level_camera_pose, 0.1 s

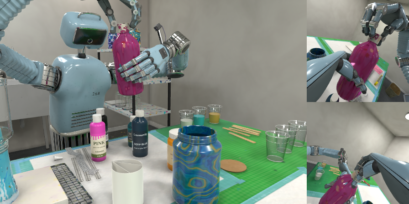R -96 -92 752, 22 94 24, 94 -27 19, 45, tips 16 58 127, 25 119 127, 6 120 127, -11 120 122, -28 122 106. L -89 40 788, -88 44 16, 11 -14 98, 83, tips 16 -39 129, 24 -138 128, 6 -139 127, -12 -138 122, -27 -137 106. Camera 354, 0 19 98, 100 0 0
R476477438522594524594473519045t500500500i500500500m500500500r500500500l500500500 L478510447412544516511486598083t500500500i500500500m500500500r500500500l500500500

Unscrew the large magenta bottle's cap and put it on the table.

R476477438523595522597476504045 L478510447412547500494488599068t501488501i499513501m500508500r500503501
